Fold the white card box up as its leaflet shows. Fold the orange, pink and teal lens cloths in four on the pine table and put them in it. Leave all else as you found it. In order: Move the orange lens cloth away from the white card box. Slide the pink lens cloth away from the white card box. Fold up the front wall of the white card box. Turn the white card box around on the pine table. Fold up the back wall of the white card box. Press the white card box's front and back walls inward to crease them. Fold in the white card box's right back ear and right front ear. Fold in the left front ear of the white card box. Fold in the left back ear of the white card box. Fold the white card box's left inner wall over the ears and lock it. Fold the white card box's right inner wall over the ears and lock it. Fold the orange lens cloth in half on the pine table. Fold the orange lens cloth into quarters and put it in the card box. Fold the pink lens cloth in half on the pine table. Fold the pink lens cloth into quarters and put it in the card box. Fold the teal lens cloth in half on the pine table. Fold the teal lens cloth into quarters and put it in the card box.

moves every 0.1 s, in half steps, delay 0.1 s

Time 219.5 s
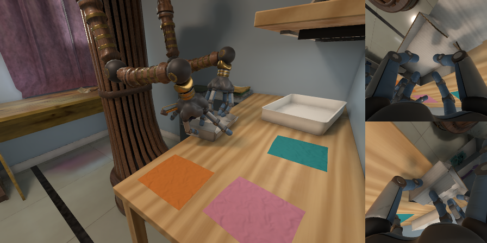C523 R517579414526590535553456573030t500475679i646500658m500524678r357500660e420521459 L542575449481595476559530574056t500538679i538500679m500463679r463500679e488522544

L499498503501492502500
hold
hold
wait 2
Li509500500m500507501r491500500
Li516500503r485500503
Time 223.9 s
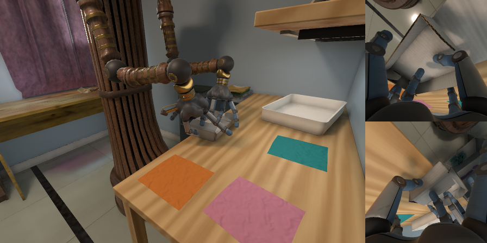C523 R517579414526590535553456573031t500475679i646500658m499526679r357500660e420521459 L542586449482595476557530577037t500537678i613500677m500480679r387500678e487523545

L498510501
L498510501
L497512499
hold
L497510497499500503500
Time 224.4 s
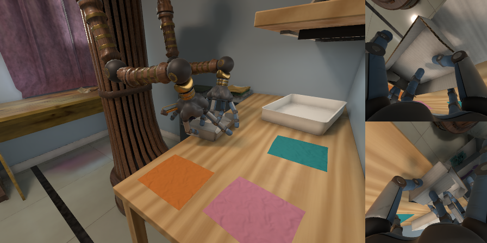C523 R517579414526590535553456573031t500475679i646500658m499525679r357500660e420521459 L542587449482596477557529577034t500534677i613500677m500480679r387500678e487523545

Rm499504503 L497512497
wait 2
Rm499504502
R499504503
R497500499
R494494496
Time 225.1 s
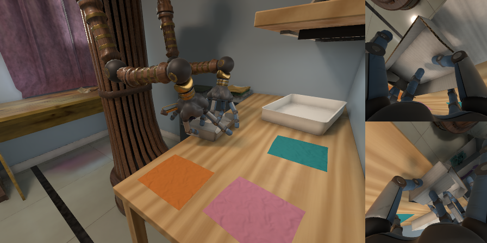C523 R517579414526590535553457573031t500475679i646500658m499525680r357500660e420521458 L542587449482596477556529578033t500533676i613500677m500480679r387500678e487523544

R493490494m500503501
R492488492
R491486489
R490486487m501502500
R487488486
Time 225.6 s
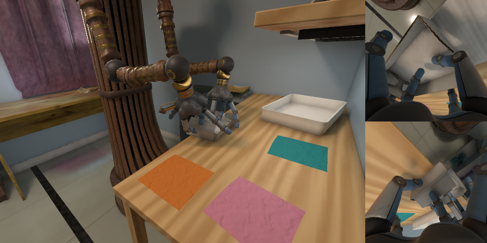C523 R515576412526590534553457573032t500475679i646500658m499527680r357500660e420521458 L542587449482596477556529578033t500533676i613500677m500480679r387500678e487523545

R487492486m501501500
R489494485m501500500
R490496487
R490498487m500499500
R491498489
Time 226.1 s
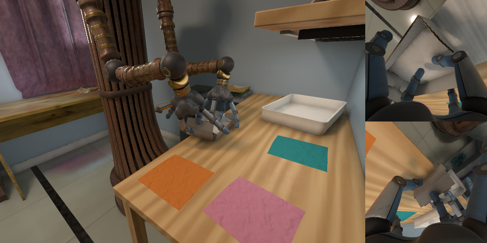C523 R512575408526590534553457573032t500475679i646500658m500527680r357500660e420521457 L542587449482596477556529578033t500533676i613500677m500480679r387500678e487523545

R492498491m500498499
hold
R499500498
R500500500
hold
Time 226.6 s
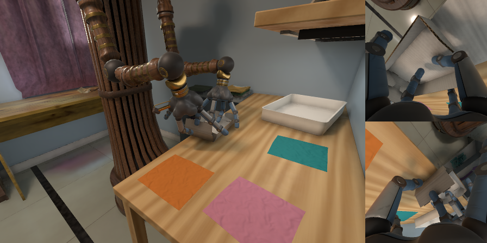C523 R511574406526590534553457573030t500475679i646500658m500525679r357500660e420521456 L542587449482596477556529578033t500533676i613500677m500480679r387500678e487523545

Li495500501r504500501
Li491500503r507500502
Li491500503r507500502
Li491500502r507500502
Lr506500501
Li495500500r506500500
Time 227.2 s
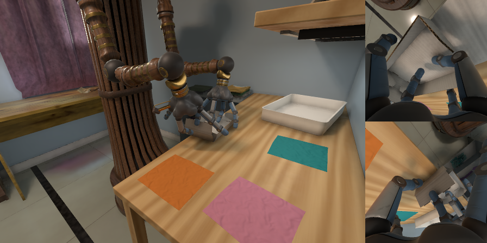C523 R511574406526590534553457573030t500475679i646500658m500525679r357500660e420521456 L542587449482596477556529578033t500533676i600500680m500480679r396500680e487523545

Li495500500r505500500
Li495500500r506500500
Li494500500r507500500
Li495500499r506500500
Li495500500r506500500
Li494500500r506500500
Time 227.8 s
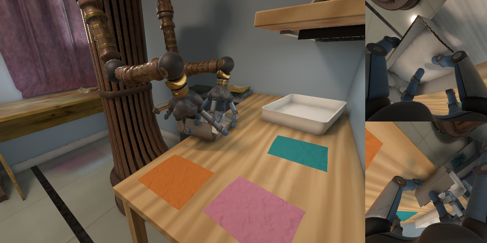C523 R511575406526590534553457573030t500475679i646500658m500525679r357500660e420521456 L542587449482596477556529578033t500533676i591500680m500480679r407500680e487523545

Li494500499r506500499
Li495500499r506500499
Li495500499r507500500
Li494500499r509500500
Li493501499r510500500
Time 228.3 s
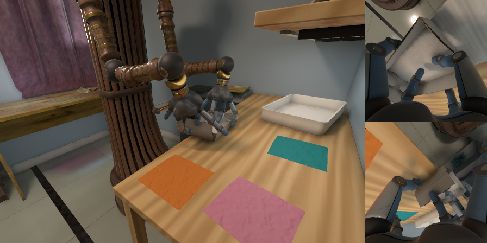C523 R511575406526590534553457573030t500475679i646500658m500525679r357500660e420521456 L542587449482596477556529578033t500533676i585500679m500480679r413500679e487523545

L495512498i491501499r511500500
Li490501500r512501500
Lr512501500
L496510500
hold
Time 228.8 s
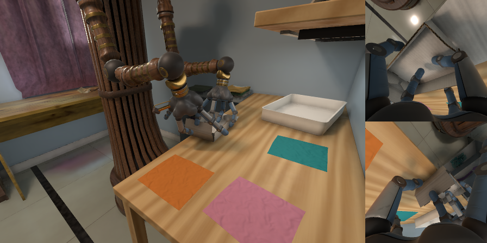C523 R511575406526590534553457573030t500475679i646500658m500525679r357500660e420521456 L542587449483596477556529578033t500532676i581500678m500480679r419500679e487523545

hold
hold
R502498506
R504498509
R507498512
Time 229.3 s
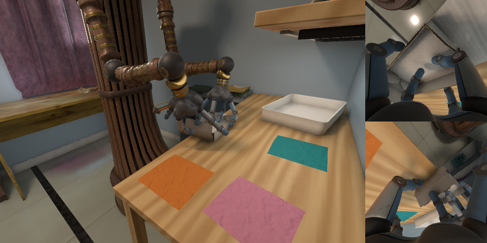C523 R511574407526590534553457573030t500475679i646500658m500524679r357500660e420521457 L542587449482596477556529578033t500532676i580500678m500480679r419500679e487523545

R508500514
R509500516
R510500518
R512500519
R512502519m500501501
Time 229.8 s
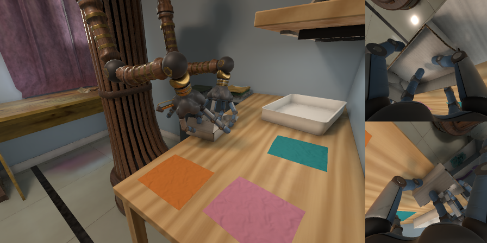C523 R514574411526590534554457573029t500475679i646500658m500524678r357500660e420521458 L542587449482596477556529578033t500532676i580500678m500480679r419500679e487523545

R512502519m499502501
R513504520
R511508519
R510512518
R510516518
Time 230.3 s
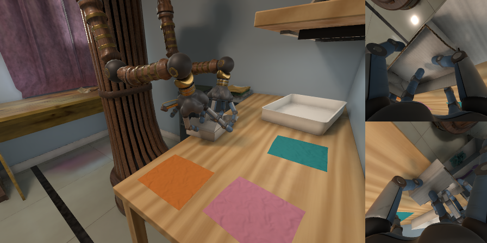C523 R518576415525590534554457573028t500475679i646500658m499522678r357500660e420521459 L542587449482596477556529578033t500532676i580500678m500480679r419500679e487523545

R509520516498500501500m500504502
R507520512496500502500m500506503
R504516509494500502500
R502512506495500504500m501506503
R502508504493500505500
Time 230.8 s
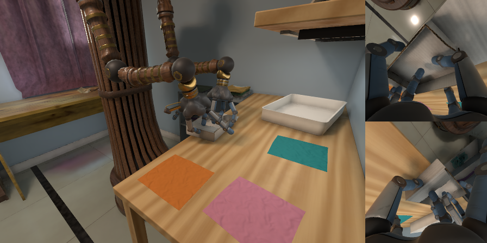C523 R519581418524592532554460574031t500475679i646500658m500525679r357500660e421521460 L542587449482596477556529577033t500532676i580500678m500480679r419500679e487523545

R502506504493500505500m501504502
R500506504493500505500 L495512498
R500504504493500505500m500502501
R499504503493500505500t500501499
R501504502493500505500
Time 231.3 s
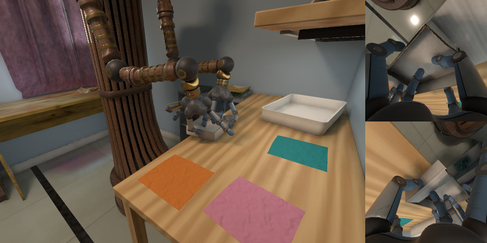C523 R520582418520595526556467576033t500475679i646500658m500527680r357500660e421521460 L542587449482596477556529578033t500532676i580500678m500480679r419500679e487523545

R501504502494500502500m500500499
R499502503494500502500m500499500
Rm500499499
hold
Rt500501500m500498499
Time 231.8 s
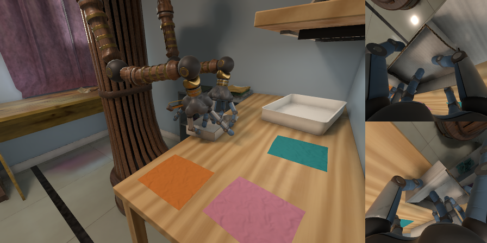C523 R520582418518596523556471577033t500475679i646500658m500527679r357500660e421521461 L542587449482596477556529578033t500532676i580500678m500480679r419500679e487523545

hold
Rt500502499m500495498r497500498
R498500501499500503500t500505498i496500504m500491496r500500499
R498502501495500504500i494500505r502500501
R500504500493500505500r505500504
R500504500492500506500t500504498m500496499r504500504
R498506501490500507500i496500503r505500504
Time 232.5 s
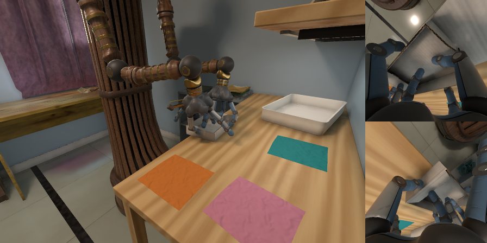C523 R520583418515597520557475578026t500477678i640500663m500523678r359500662e422521461 L542587449482596477556529578033t500532676i580500678m500480679r419500679e487523545

R498508501488500507500m500495498
R499508503489500509500
R501510502487500510500
R501510502487500510500
R499510503488500507500
